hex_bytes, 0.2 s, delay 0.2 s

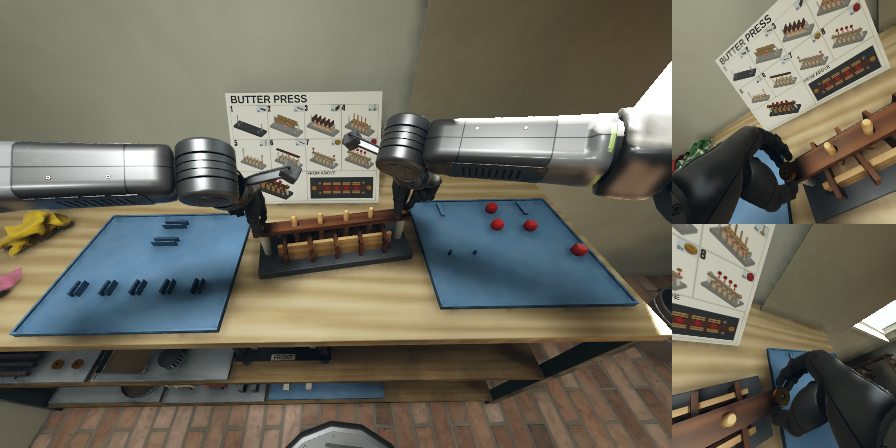R 145 374 414, 0 100 -1, 60 0 80, 28, tips 14 25 124, 24 67 125, 7 68 125, -9 40 61, -21 40 55. L -168 373 365, 1 100 0, 22 -1 -98, 27, tips 15 -26 124, 25 -69 126, 6 -68 126, -10 -41 60, -22 -40 54. Base. Head 6 37. Camera 496, -1 72 70, 100 1 0

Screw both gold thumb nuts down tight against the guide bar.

7F97F37FE7F07F9352B4680080080080080080080080080080080080080080080080A80580381C7F933DB648008008008008008008008008008018018117FE801816800800800800800
